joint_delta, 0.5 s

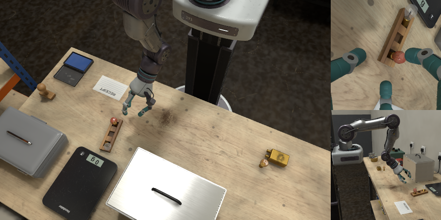R joints 15 70 129 -60 60, 436 -100 106, 62 -16 -77, 15 -94 32, 47, tips 0 -31 123, 26 15 123, -26 15 123. Torso joints 884. Camera 731 205 875, -40 -23 -89, -45 89 -3

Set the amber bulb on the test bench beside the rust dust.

R338525592364441501t500499501i500500500m500500500
